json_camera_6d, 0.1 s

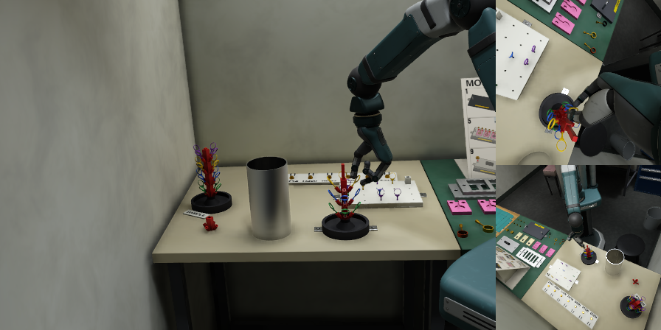R 270 30 1372, -43 77 47, 79 58 -21, 4, tips 15 33 124, 16 60 125, 6 44 74. Base. Camera 653, -8 -94 -34
{"arm": {"position": [0.270, 0.030, 1.372], "rotation": [0.432, -0.284, 0.856, 0.790, 0.577, -0.208], "gripper": 0.004, "thumb": [0.015, 0.033, 0.124], "index": [0.016, 0.060, 0.125], "middle": [0.006, 0.044, 0.074]}, "base": [0.000, 0.000, 0.000]}

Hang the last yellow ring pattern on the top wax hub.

{"arm": {"position": [0.278, 0.018, 1.366], "rotation": [0.444, -0.283, 0.850, 0.785, 0.580, -0.217], "gripper": 0.004, "thumb": [0.015, 0.033, 0.124], "index": [0.016, 0.061, 0.125], "middle": [0.006, 0.044, 0.074]}, "base": [0.000, 0.000, 0.000]}
